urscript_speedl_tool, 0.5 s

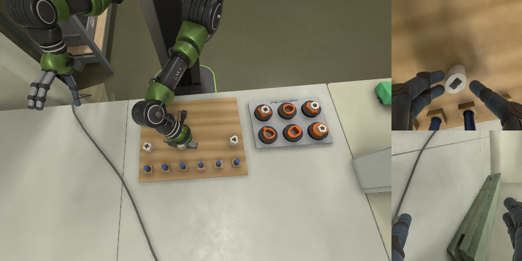R -436 487 282, -15 53 -84, -10 -85 -52, 126, tips 0 -75 146, 12 74 147, -12 74 147. L -92 691 207, -3 100 1, 95 3 -31, 34, tips 0 27 145, 12 -25 147, -12 -24 147. Base. Camera 742, -5 93 35, 100 6 0

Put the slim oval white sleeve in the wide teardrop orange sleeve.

speedl(in_tool([0.000, 0.000, 0.000, 0.00, 0.00, 0.00]), a=5) # right
rq_move(0) # right
set_thumb([0.000, 0.000, 0.000]) # right
set_index([0.000, 0.000, 0.000]) # right
set_middle([0.000, 0.000, 0.000]) # right
speedl(in_tool([0.000, 0.000, 0.000, 0.00, 0.00, 0.00]), a=5) # left
rq_move(214) # left
set_thumb([0.000, -0.012, 0.001]) # left
set_index([0.000, 0.015, 0.000]) # left
set_middle([0.000, 0.017, 0.000]) # left
set_base([0.000, 0.000, 0.000])
